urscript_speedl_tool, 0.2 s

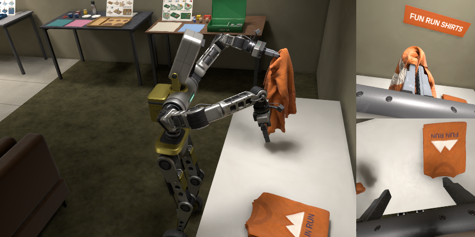R 343 923 1167, 26 96 -6, -27 1 -96, 110. L 456 701 1527, 90 24 -37, -38 -1 -92, 5. Base. Camera 2133, -5 57 82, 100 9 0

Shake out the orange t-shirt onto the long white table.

speedl(in_tool([-0.061, -0.046, -0.043, 0.30, 0.34, -0.46]), a=5) # right
rq_move(0) # right
speedl(in_tool([-0.034, -0.003, 0.012, 0.00, 0.00, 0.00]), a=5) # left
rq_move(255) # left
set_base([0.000, 0.000, 0.00])
